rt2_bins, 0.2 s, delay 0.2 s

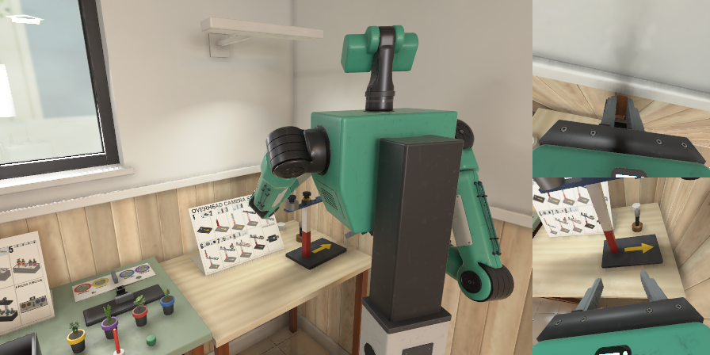R 358 -117 196, 66 39 -64, 51 -86 0, 69. L 632 -198 343, 32 -69 -65, -91 -41 -1, 18. Base. Camera -729 503 766, 94 -22 -26, -24 -97 -3

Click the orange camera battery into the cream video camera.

0 128 128 128 128 128 128 95 128 128 125 128 128 128 255 128 128 128
